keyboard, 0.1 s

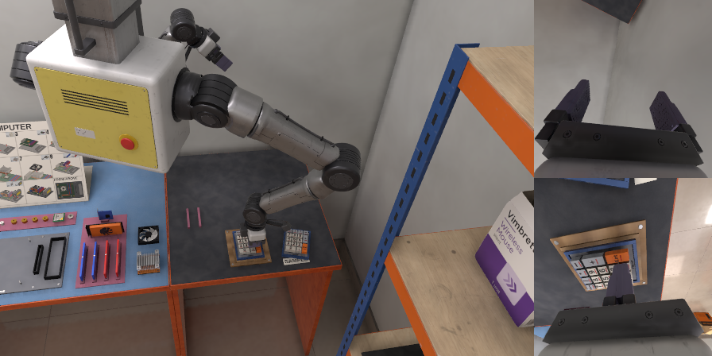R 38 1235 951, 0 100 0, 19 0 -98, 0. L -101 782 1352, 61 74 28, -43 1 90, 94. Base. Camera 1298, 5 70 71, 100 -7 0

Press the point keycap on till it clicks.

R> d1 r19 w9 z40
